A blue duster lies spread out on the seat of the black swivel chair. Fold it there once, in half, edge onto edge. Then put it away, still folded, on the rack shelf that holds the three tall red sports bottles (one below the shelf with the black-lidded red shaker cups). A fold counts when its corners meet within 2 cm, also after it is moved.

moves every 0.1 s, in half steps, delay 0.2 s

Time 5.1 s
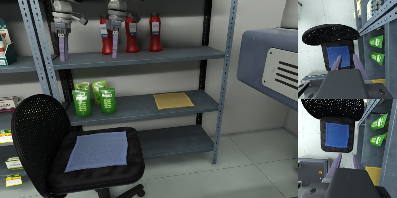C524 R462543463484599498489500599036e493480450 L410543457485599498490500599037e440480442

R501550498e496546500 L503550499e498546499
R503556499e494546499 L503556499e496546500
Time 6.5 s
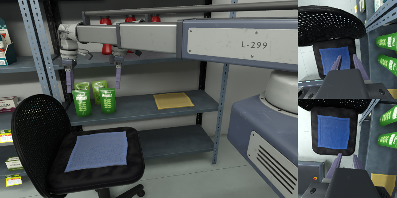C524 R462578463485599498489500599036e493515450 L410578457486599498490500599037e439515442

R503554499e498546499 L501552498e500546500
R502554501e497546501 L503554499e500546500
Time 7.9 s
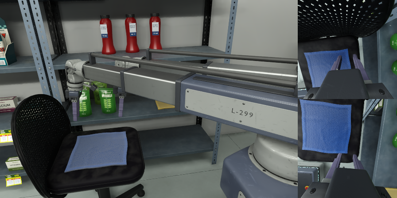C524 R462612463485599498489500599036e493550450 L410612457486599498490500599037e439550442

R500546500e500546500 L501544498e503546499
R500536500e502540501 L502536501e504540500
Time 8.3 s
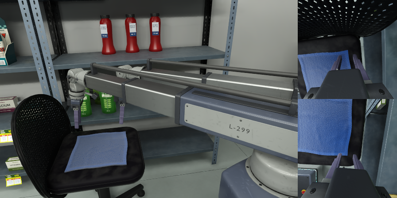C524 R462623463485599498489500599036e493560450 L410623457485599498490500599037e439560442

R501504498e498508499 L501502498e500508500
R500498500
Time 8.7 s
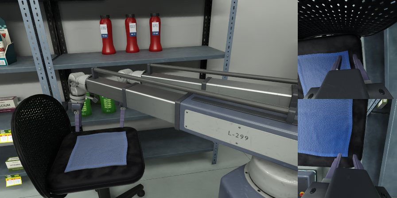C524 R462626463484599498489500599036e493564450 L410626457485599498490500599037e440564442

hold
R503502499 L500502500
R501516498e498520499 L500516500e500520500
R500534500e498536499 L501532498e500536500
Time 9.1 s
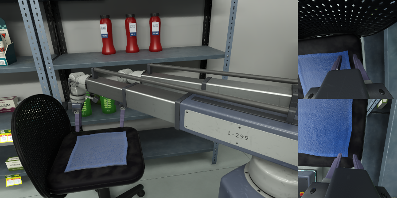C524 R462626463484599498489500599036e493564450 L410626457485599498490500599037e440564442

R500544500e496544500 L503544499e500544500
R502544501e498548499 L502544501e500548500
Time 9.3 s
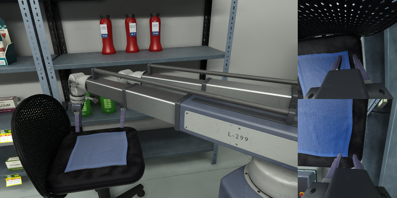C524 R462628463484599498489500599036e493566450 L410628457485599498490500599037e440566442

R503536499e500538500 L502534501e500538500
R500518500e498522499 L500518500e500522500
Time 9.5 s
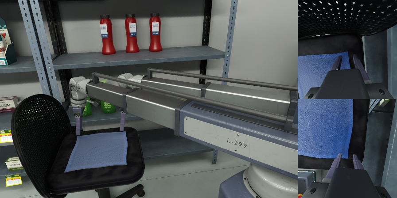C524 R462633463484599498489500599036e493570450 L410633457485599498490500599037e440570442

L501502498
R500498500
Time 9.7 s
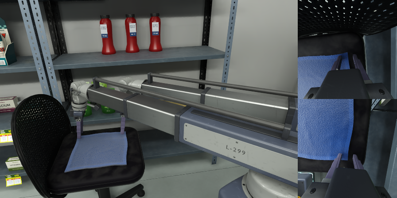C524 R462636463484599498489500599036e493575450 L410636457485599498490500599037e440575442

hold
hold
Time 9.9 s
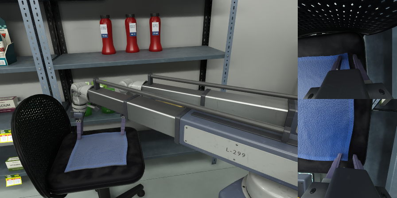C524 R462638463484599498489500599036e493576450 L410638457485599498490500599036e440576442

R500498496500500500464 L500498496500498500464
R501498491 L502498489
R503498488 L503498488
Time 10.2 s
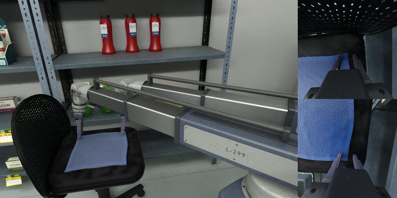C524 R462638463484599498489500599036e493576451 L410638457485599498490500599036e440576442

R502498485 L502496485
R502498485 L503498488
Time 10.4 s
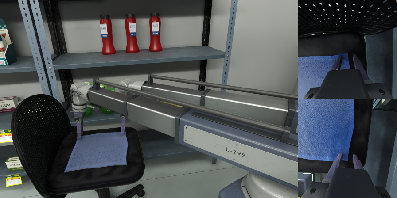C524 R462638462484599498489501599036e493576450 L410638456485599498489500599031e440576442

R502498489 L502498492
R501498494 L502498497
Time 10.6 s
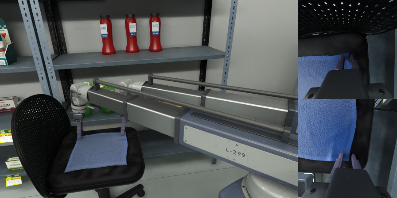C524 R462638460485599498489501599023e493576449 L411638454485599497489501599014e440576440

hold
hold
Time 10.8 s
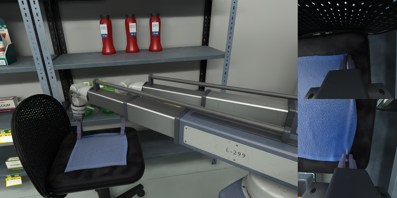C524 R462638459484599497489501599005e493576448 L411638453485599498489501599004e440576439

R502494501501500510500 L501494498503502511500
R501488498499500521500 L502488497504502524500
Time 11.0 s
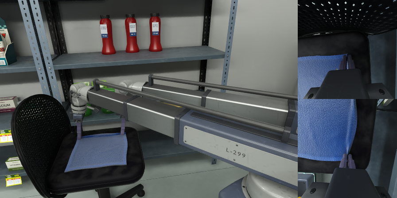C524 R462638459484599497489501599004e494576447 L411638453485599498489501599004e440576439

R501480494497500531500 L502480492506500532500
R503472488497500536500 L503472488504500535500
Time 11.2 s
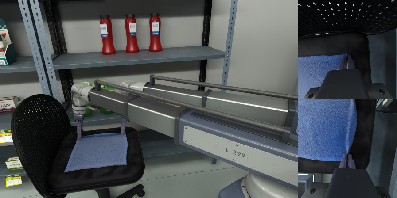C524 R462637459480598497489500599004e495576447 L411637453480598499490499599004e442576438

R504468481497500536500 L502466480506500536500
R505464473497500536500 L502462473506500536500
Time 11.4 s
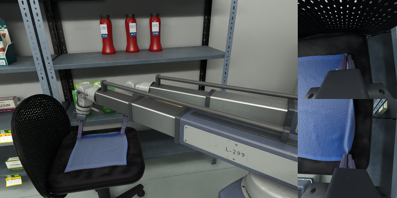C524 R462636458472596497489500599004e501576447 L411636452472596500490497599004e448576436

R505458461497500536500 L503458460506500536500
R509456447495500535500 L506456448505502534500
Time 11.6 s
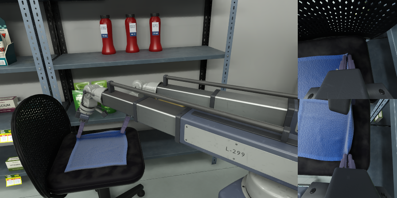C524 R463633456457590495489500599003e509576445 L411633450457590502491493599004e456576433

R510466429496500526500 L508464430503502525500
R511478416498500515500 L508476418502500515500
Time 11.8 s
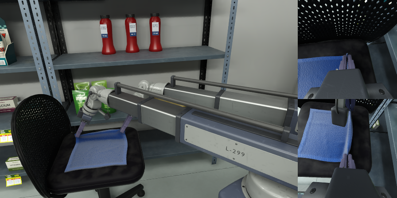C524 R463630453449586495489500599003e516576442 L411630447449586504491491599004e463576428

R511488408 L507486408
R513494410 L508492409500500504500
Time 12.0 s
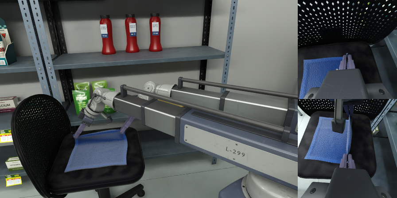C524 R464626443439579493489500599003e522576436 L413626438440579506494488599004e469576420

R513500410499500497500 L508498409498500499500
R513508412501500491500 L507506411498500492500
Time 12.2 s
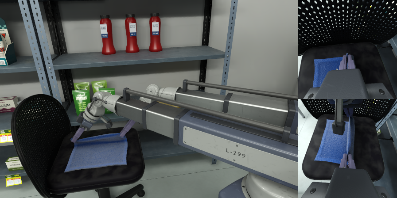C524 R465625434438578493489500599003e525576427 L414625428438578506494488599004e472576411

R512522414501500482500 L505520414497498482500
R511532420503500472500 L505530421495498474500
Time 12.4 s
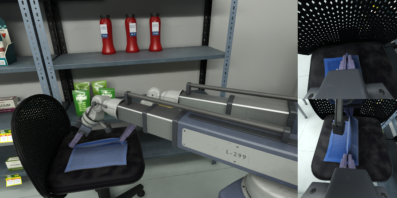C524 R466625427438578493490500599003e527576419 L414625421438578506494488599004e474576403

R509536442504500467500 L505534442495498469500
R507532462504500467500 L502530462496500467500
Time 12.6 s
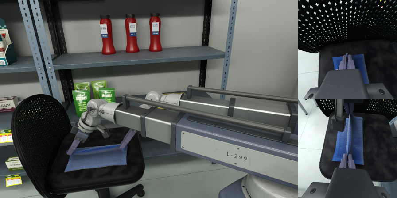C524 R467628416444583494490500599003e526576411 L415628410444583505492490599004e473576396

R505522480501500475500 L501522479497500475500
R505512489500500484524 L501512491497500482524
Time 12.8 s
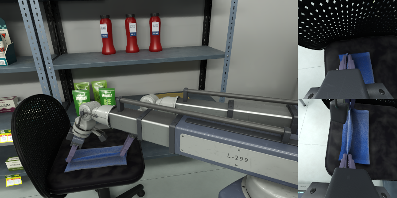C524 R467631411452587495490500599003e521576404 L416631405451587503491491599004e469576391

R503504495501500491500 L500504496
R501500498
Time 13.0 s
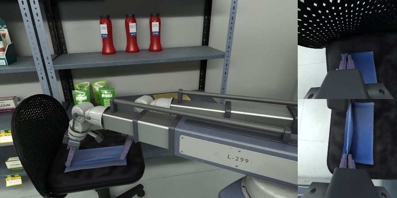C524 R468634409461592496490500599003e516576402 L416634403461592502491494599004e464576390

hold
hold
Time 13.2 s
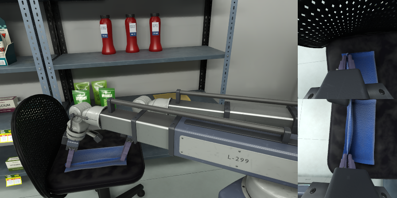C524 R468634408464593496490500599003e514576402 L416634402464593502490494599010e461576390

hold
hold
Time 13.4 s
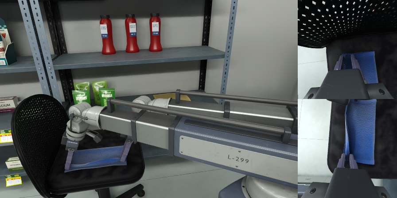C524 R468634408464593496490500599018e514576402 L416634402464593502490494599027e461576390

hold
R501496498499498502524 L502496501500500500524
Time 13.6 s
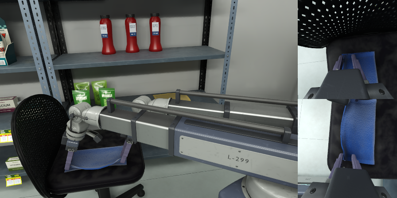C524 R468634408464593496490500599027e514576402 L416634402464593502490494599028e461576390

R501492494499498506500 L502492497500500507500
R502486492499500513500 L501484491501500514500
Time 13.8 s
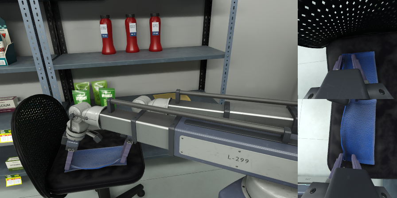C524 R468634408464593496490500599027e514576402 L416634402464593502490494599028e461576390

R502476489498502522500 L503476488503500523500
R501468494497500528500 L501468494504500528500
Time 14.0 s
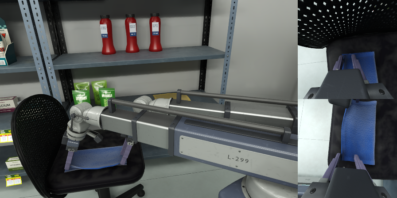C524 R468634408461592496489500599050e515576402 L416634402461592502491494599028e462576390

R499466509497500528500 L503466511505500526500
R496470530497500524500 L502470532503500523500
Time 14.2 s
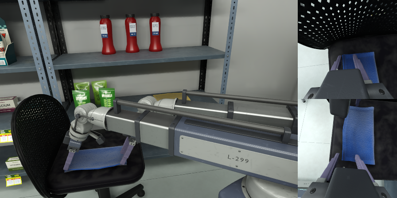C524 R468632407456590495489500599051e519576401 L416632401455589503491493599037e466576388

R491480553498500515500 L500480554501500514500
R488492570 L500490570
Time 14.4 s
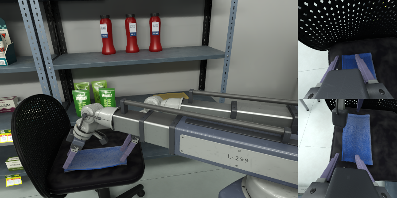C524 R468628408445583494489500599051e525576401 L416628402445583504492489599052e472576387

R486504578500500496500 L500502577500500496500
R487512572502500489500 L500510573500500488500
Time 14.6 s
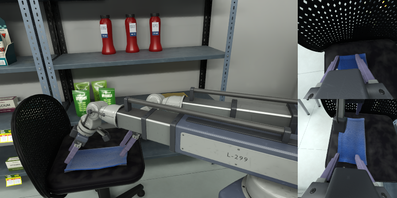C524 R467627414442581494489500599051e527576406 L416627408442581504492489599052e474576391

R492514556502500485500 L501514557499500486500
R496514537502500485500 L502514539498500485500
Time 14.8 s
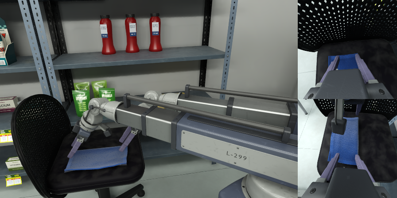C524 R465627422444582494489500599051e524576413 L416628416443582504492489599052e473576398

R498508520 L502508520
hold
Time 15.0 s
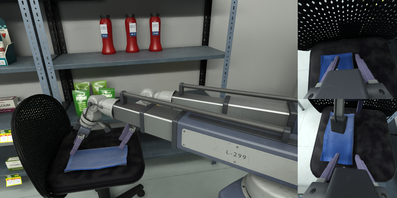C524 R464629427448585494489500599051e520576418 L416629422448585504491490599052e470576404

hold
hold
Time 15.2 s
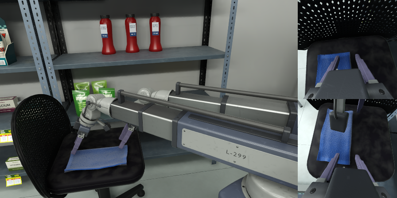C524 R464630429450587495489500599051e517576421 L416630423450587503491491599052e468576407

hold
hold
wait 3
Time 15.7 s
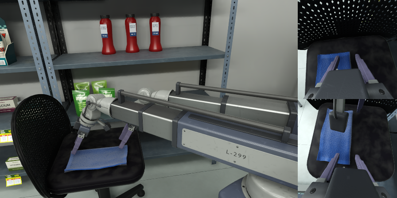C524 R464630429450587495489500599051e517576421 L416630423450587503491491599052e468576407

R501506498501500491500 L501506498500500493500
R503514499500500484500 L504514498498500485500
R503520499502500478500 L504518498497500477500
R505518499504500474500 L504518498497500475500
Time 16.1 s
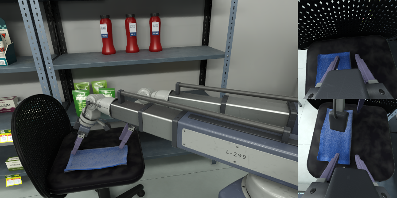C524 R464631429452588495489500599051e516576420 L416631423452588503491491599052e467576407

R504518498504500474500 L501516498495500474500
R503514499503500476500 L502514501496500476500
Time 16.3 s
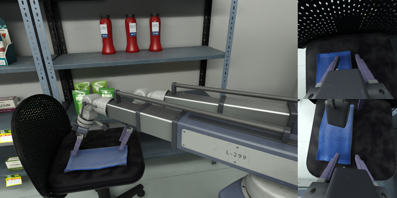C524 R464633429459591495489500599051e512576420 L417633423459591502491493599052e463576408

R502510501501500482500 L502508501497500482500
R503504499500500488460 L501504498498500487460
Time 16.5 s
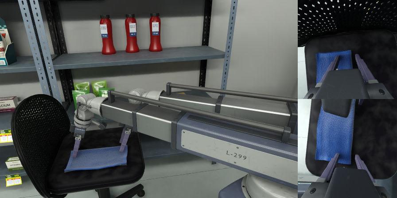C524 R465635428466594496489500599051e508576420 L417635423466594501490495599052e458576409

R503500495501500494460 L501500494500500493460
R503498488501500498460 L503498488499500497460
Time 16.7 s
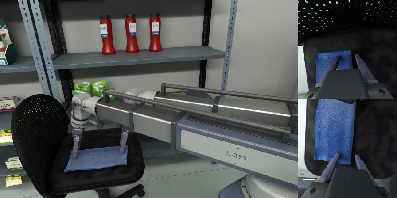C524 R465636428474596497489500599052e503576420 L417636423473596500490497599052e454576410

R503498483500500500460 L505498484500500500460
R502498485500500500460 L504498486502500501490
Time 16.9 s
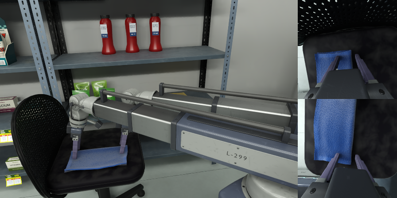C524 R465637428477597497489500599049e502576419 L417637422477597499490498599048e452576410

R502498485 L503498488502500501490
R502498485 L503498488502500501490
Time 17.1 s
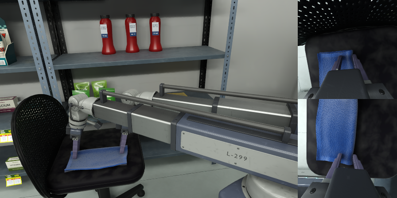C524 R465637426477597497489500599031e502576418 L417637420478597499490499599030e452576408

L502498489500498500490
L500498493500498500490
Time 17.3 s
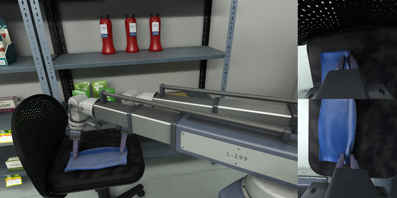C524 R465637425477597497489500599014e503576416 L417637419478597499490498599020e453576407

L499498497499500502490
L499496502501500503491
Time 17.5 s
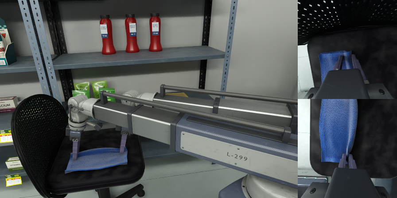C524 R465637424477597498489500599008e503576415 L417637418478597499490498599027e453576406

L501498503502500501493
L500498500500500500491
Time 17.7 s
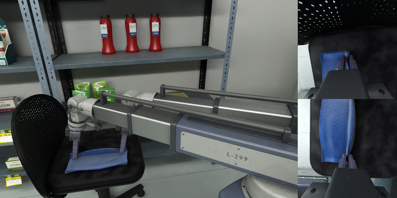C524 R465637424477597498489500599008e503576415 L417637418478598499489499599014e453576406

L500498500500500500494
hold
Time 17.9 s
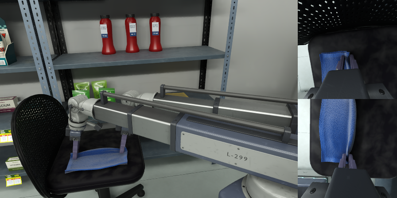C524 R465637424477597498489500599008e503576415 L417637418477597499489498599013e453576406

hold
R501496498 L499496502
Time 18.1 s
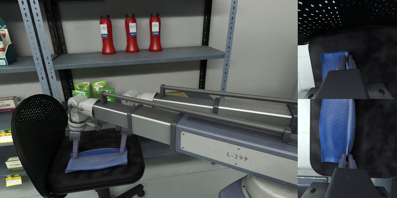C524 R465637424477597498489500599008e503576415 L417637418478597499489499599009e453576406

R501490498 L499490502501500503495
R501482498e500484500 L501480503e503484499
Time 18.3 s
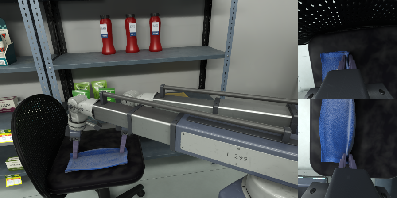C524 R465637424477597498489500599008e503576415 L417637418478598499489499599008e453576405

R502472501e499474502 L502470501e500474500
R502462501e499466502 L500462500500500500500e497466501
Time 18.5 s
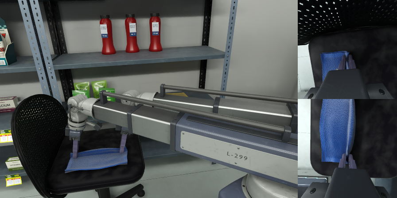C524 R465636423477597498489500599008e503575415 L417636418477597499489498599007e453575405

R502454501e500460500 L500454500e497460501
R500448500e500456500 L500448500e500456500
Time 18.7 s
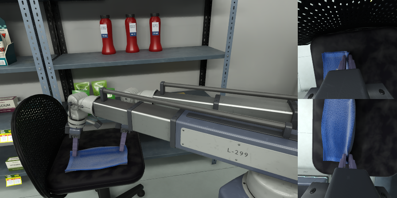C524 R465633424477597498489500599008e503573415 L417633418477597499489498599007e454573405

R500440500e504452500 L503440499e504452500
R502436501e506454501 L503436499e507454500
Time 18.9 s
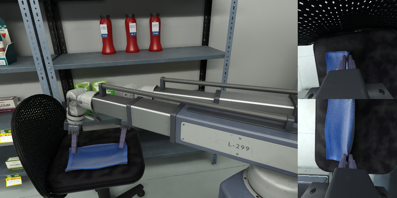C524 R465629424477597498489500599008e503569415 L417629418477597499489498599007e453569406

R502438501e504454500 L500436500e504454500
R500440500e500454500 L500440500e499454502
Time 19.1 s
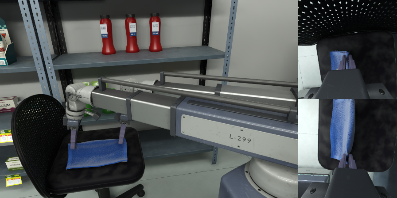C524 R465623423477597497489500599008e503563415 L417623418476597499489498599007e454563405

R500438500e500454500 L500438500e500454500
R503438499e500454500 L500438500e500454500
